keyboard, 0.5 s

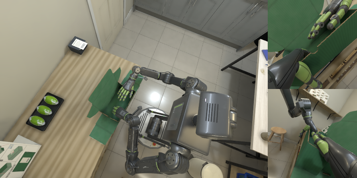R 40 1008 284, -8 87 -48, -53 -45 -72, 31, tips 59 102 74, 27 143 97, 4 153 102, -18 144 98, -40 123 85. L -13 1023 141, -6 100 4, 80 8 -60, 96, tips 16 10 123, 21 -106 124, 4 -107 125, -13 -107 121, -28 -104 102. Base. Camera 1885, 8 94 32, 100 -9 0

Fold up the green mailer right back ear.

R> x3 thumb -8 4 0 L> x12 thumb 0 -3 1 middle 0 0 1
